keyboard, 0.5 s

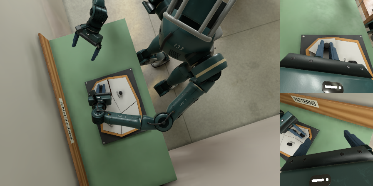R -268 1005 326, -46 63 -62, -81 -1 59, 110. L -195 1106 161, -6 65 76, 100 1 7, 17. Base. Camera 1154, 1 99 11, 100 -1 0

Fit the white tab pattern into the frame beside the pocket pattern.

L> d3 f6 w1 e1 l1 x17
